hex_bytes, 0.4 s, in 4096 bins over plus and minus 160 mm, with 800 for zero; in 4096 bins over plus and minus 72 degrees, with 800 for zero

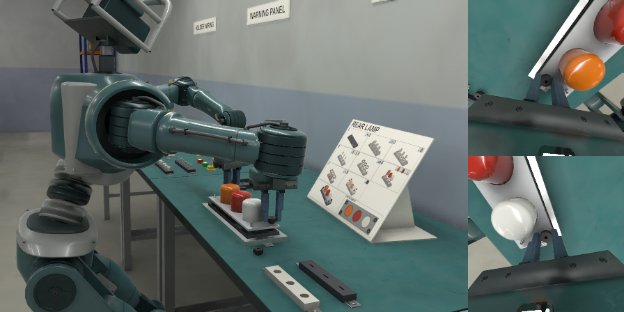R 102 362 1103, 0 100 0, 97 0 24, 23. L 2 364 1347, 0 100 0, -71 0 -71, 21. Base. Camera 419, 0 19 98, 100 -2 0

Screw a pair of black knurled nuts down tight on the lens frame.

800800800800800800AC5800800800800800800AC4800800800
